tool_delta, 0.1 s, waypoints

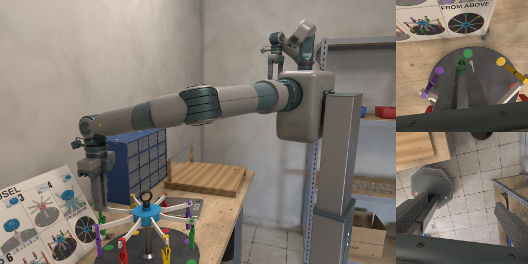R 467 23 1646, 0 100 0, 63 0 78, 128. L -314 398 800, 0 100 0, 26 0 96, 15. Base. Camera 571, 0 19 98, 100 0 0

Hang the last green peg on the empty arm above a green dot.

R500500500500500500500 L501501500501500500485 B500501500
